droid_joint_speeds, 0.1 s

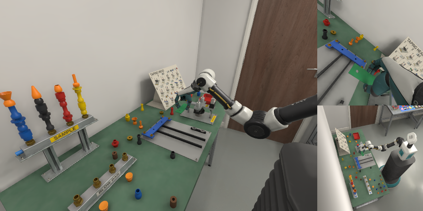R joints 33 15 95 16 -88 1, 581 -319 125, 3 0 -100, 100 1 3, 35, tips 15 22 124, 24 71 125, 6 71 125, -10 41 61, -21 40 55. Torso joints 378. Base. Camera 295 390 510, 48 -75 -44, -84 -54 -1

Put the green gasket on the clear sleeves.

[-0.05, 0.76, 0.18, 0.75, -0.07, 0.17, 0.79, 0.000, 0.000, 0.000, 0.000, 0.000, 0.000, 0.000, 0.000, 0.000, 0.000, 0.000, 0.000, 0.000, 0.000, 0.000, 0.000, 0.000, 0.000, 0.00]
